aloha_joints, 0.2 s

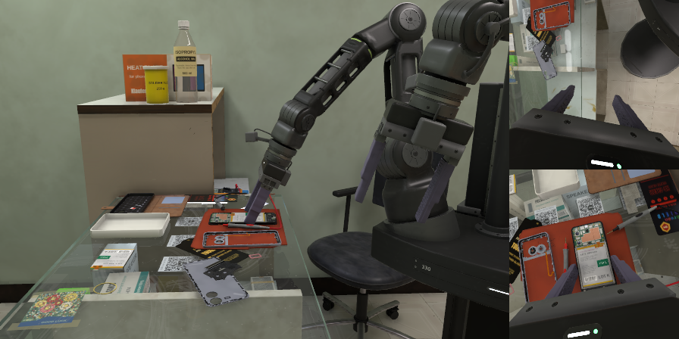R joints 36 -22 -4 145 -45 25 39, 304 -464 18, 29 -31 -91, -72 -69 0, 72. L joints -69 17 -37 102 3 62 63, 429 -54 169, 12 -27 -96, -51 81 -29, 83. Torso joints 566. Camera 1002 197 367, -71 -66 -24, -68 73 0
[-1.209, 0.288, -0.648, 1.781, 0.048, 1.074, 1.101, 0.75, 0.622, -0.391, -0.071, 2.524, -0.778, 0.436, 0.676, 0.65, 0.566]

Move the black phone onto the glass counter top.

[-1.209, 0.288, -0.648, 1.780, 0.048, 1.075, 1.101, 0.75, 0.457, -0.397, -0.209, 2.523, -0.888, 0.481, 0.768, 0.53, 0.566]
